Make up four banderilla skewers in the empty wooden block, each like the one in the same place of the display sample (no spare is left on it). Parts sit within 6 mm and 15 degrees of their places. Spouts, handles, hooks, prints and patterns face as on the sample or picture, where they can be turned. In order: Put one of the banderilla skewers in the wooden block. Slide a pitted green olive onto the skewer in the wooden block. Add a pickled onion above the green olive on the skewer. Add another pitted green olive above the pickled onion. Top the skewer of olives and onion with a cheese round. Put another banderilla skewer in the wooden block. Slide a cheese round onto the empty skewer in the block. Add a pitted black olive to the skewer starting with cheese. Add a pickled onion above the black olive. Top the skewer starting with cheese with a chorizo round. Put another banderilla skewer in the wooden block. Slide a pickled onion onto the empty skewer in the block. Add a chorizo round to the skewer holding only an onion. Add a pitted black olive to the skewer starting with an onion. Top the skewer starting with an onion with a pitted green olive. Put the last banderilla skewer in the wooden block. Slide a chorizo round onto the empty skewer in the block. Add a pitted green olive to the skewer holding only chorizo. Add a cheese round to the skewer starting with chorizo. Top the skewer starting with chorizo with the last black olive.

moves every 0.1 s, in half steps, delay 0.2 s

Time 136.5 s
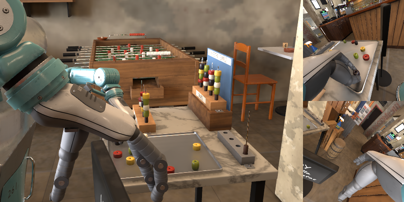C518 R487554329500600500600500510096t515488623i521606624m504606625e431553283 L473605475481593468414500551006t515470624i516442625m506456572e406571549

Lm500500497
L500488502
L500466508500496500500m500500497
L502448529500490500500
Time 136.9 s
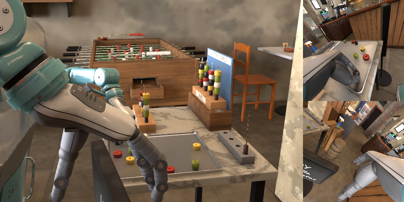C518 R487554329500600500600500510096t515488623i521606624m504606625e431553283 L473605475481593468414500551005t514469624i516441625m506456568e406571549

L504440558500482500500t503487497m500500497
L505438583500478500500
L506438595500476500500m500499497
L505442599500474500500
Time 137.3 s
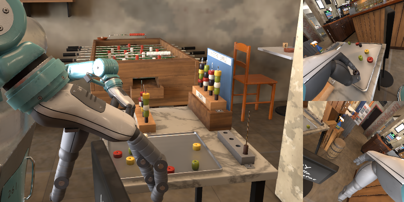C518 R487554329500600500600500510096t515488623i521606624m504606625e431553283 L474593486485593466409500541005t515469624i516441625m506456565e400568550

L505444599500474500500
L505444599500474500500
L507444600502474500500
L512444599502474500500
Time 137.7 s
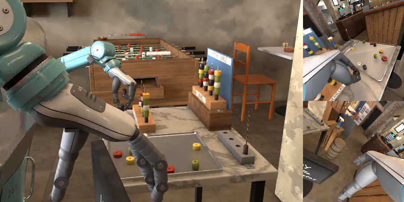C518 R487554329500600500600500510096t515488623i521606624m504606625e431553283 L475582504491593463403500526006t515469624i516441625m506455563e393567549

L518444596500476500500
L530444592500476500500
L545446585502474500500
Re500500502 L554456573502476500500e570490497
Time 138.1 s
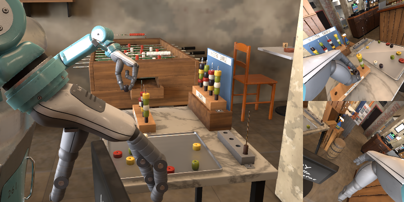C518 R487554329500600500600500510096t515488623i521606624m504606625e431553283 L479570525497592462400500508006t515469624i516441625m506455563e398566549

L555474557502484500500e562486495
L543488538502490500500
L525500518
L509504504
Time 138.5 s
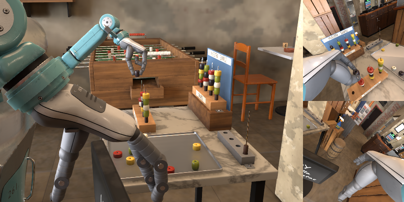C518 R487554329500600500600500510096t515488623i521606624m504606625e431553283 L489563539502592462400500494006t515469624i516441625m506455563e410564548

hold
hold
L500500500
hold
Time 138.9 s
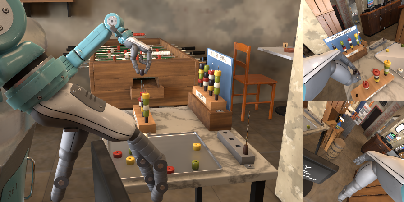C518 R487554329500600500600500510096t515488623i521606624m504606625e431553283 L491563540503593463400500492006t515469624i516441625m506455563e411564548

L500500498
L499506487
L496512479
L497516483
L498516491
